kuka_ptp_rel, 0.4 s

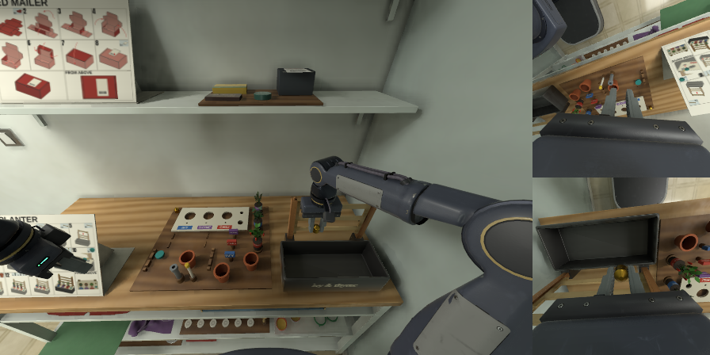R joints -9 19 9 94 -24 76 26, 436 -169 241, -2 -3 -100, 0 100 -3, 23. L joints -41 -34 -40 101 -35 91 -29, 273 419 323, 23 -11 -97, 42 91 0, 17. Torso joints 550. Base. Camera 59 0 720, 81 -1 -59, -1 -100 0

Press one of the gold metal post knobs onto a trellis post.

R: PTP_REL {A1 6.56, A2 -1.15, A3 -2.78, A4 -14.71, A5 0.74, A6 10.62, A7 -15.02}
R: GRIP(0.8)
